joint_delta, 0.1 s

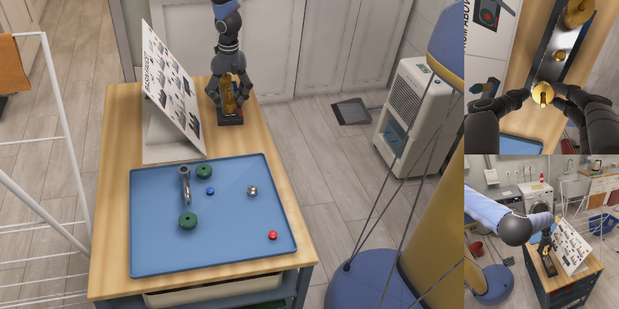R joints 90 75 -120 115 -63 -12 -57, 533 -528 80, 0 0 -100, -100 -8 0, 44, tips 0 -34 176, 15 33 178, -15 33 178. Torso joints 911. Camera 881 475 837, -25 -68 -69, -94 34 0

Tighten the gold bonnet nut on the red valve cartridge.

R512495482499507501273499t500501500i500500500m500500500 T501
